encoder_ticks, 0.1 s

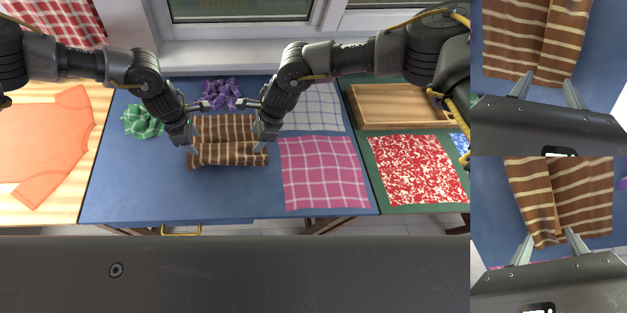R joints 85 14 -115 90 -51 -1 72, 509 -67 850, -1 23 -97, 100 4 0, 63. L joints 85 23 -117 97 -49 -4 74, 500 129 846, 1 -23 -97, -100 -4 0, 60. Torso joints 797. Base. Head 0 62. Camera 115 0 1474, 47 0 -88, 0 -100 0
3011,2212,736,3071,1470,2035,2869,63,3018,2313,711,3149,1496,2001,2888,60,797,0,0,2048,2047,2753

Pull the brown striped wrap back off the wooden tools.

3018,2151,730,3027,1431,2039,2896,60,3028,2250,706,3111,1456,2007,2924,57,796,0,0,2048,2045,2753
